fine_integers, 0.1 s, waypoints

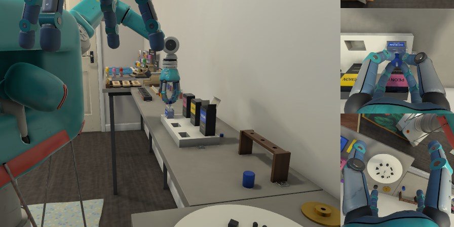R 294 -140 324, 0 0 -100, 0 100 0, 126, tips 0 -73 123, 72 0 123, 0 72 123, -72 0 123. L 264 636 100, 0 -1 -100, -92 40 -1, 16, tips 0 14 123, 15 0 122, 0 -16 123, -15 0 123. Base. Camera 424 -423 321, -14 96 -25, 99 15 1
29440,-14040,32398,10,-31391,-15,12610,0,-7255,12322,7236,0,12328,0,7238,12328,-7237,0,12328,26387,63616,9983,17206,-26221,201,1603,0,1357,12284,1459,0,12246,0,-1586,12347,-1528,0,12286,0,0,0

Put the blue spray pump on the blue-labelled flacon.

29483,-14118,32405,15,-31400,-6,12610,0,-7253,12323,7235,0,12329,0,7235,12329,-7235,0,12329,26366,63550,9066,17160,-26257,193,121,0,169,11653,-341,-400,11346,100,665,10968,-207,-400,11668,-2,1,2
